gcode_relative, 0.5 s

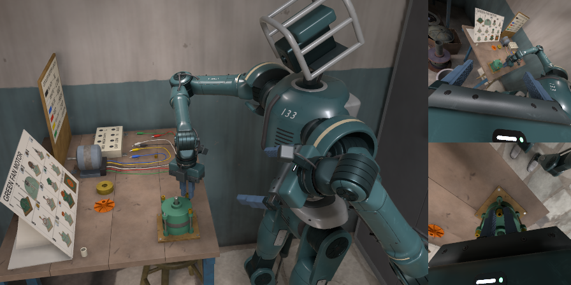R 360 -144 110, 1 0 -100, -70 72 0, 18. L 346 343 505, 39 -81 -43, -72 -56 40, 110. Base. Camera 653 940 973, -29 -81 -51, -94 34 0

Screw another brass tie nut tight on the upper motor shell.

T1 G91 G1 X0.2 Y-0.2 Z-0.5 A0.0 B0.0 C-41.6 S7.1
